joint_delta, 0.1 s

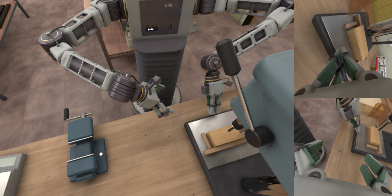R joints 89 42 -86 96 -56 67 -56, 553 -15 1118, -16 66 -73, 97 23 -1, 112. L joints 112 59 -126 131 39 -69 7, 568 231 1022, 70 12 -70, 69 11 71, 0. Torso joints 390. Camera 848 -85 1655, -51 -1 -86, 4 100 -4

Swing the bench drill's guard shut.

R499499500497500501499500 L533602486561497514423500
